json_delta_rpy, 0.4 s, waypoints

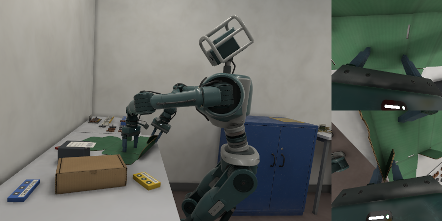R 404 -94 42, 39 1 -92, 92 2 39, 25. L 498 50 15, 2 0 -100, 24 97 0, 88. Base. Camera 71 1118 379, 22 -97 -12, -97 -23 8

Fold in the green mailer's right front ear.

{"right": {"position": {"x": -1.8, "y": 0.9, "z": -2.2}, "rotation": {"roll": 0.2, "pitch": 4.3, "yaw": 0.0}, "grip": 0.20}, "left": {"position": {"x": -2.5, "y": 1.7, "z": -16.9}, "rotation": {"roll": -0.4, "pitch": 0.5, "yaw": -0.3}, "grip": 0.81}, "base": {"forward": -0.1, "left": 0.0, "turn_left": 0.0}}
